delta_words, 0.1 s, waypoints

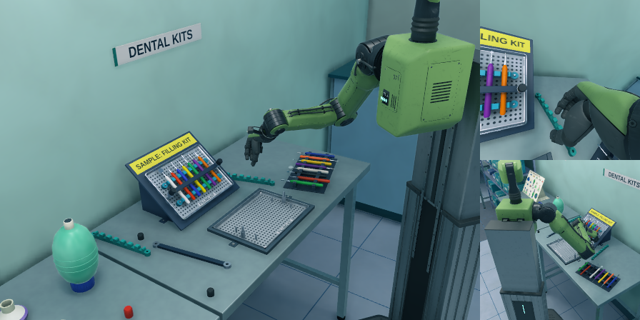R 13 790 1564, -21 98 -2, -26 -3 96, 30, tips 15 24 124, 24 69 125, 6 69 125, -10 40 66. Base. Camera 917, -2 45 89, 100 4 0

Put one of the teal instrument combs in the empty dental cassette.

R left 6 down 19 away 27 tipnear 1 cw 18 tipright 6 close 1t500500501i500500500m500501500r500500500 B500500500
